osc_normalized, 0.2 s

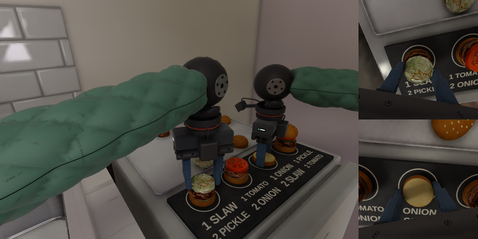R 627 -200 29, 0 0 -100, 46 -89 0, 53. L 590 23 63, 0 0 -100, -26 -97 0, 52. Base. Camera 304 190 337, 85 -37 -37, -41 -91 -5

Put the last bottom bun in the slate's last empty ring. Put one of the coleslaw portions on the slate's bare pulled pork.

[0.002, 0.000, -0.002, 0.000, 0.000, 0.000, -0.22, -0.001, 0.001, -0.002, 0.000, 0.000, 0.000, -0.26, 0.000, 0.000, 0.000]
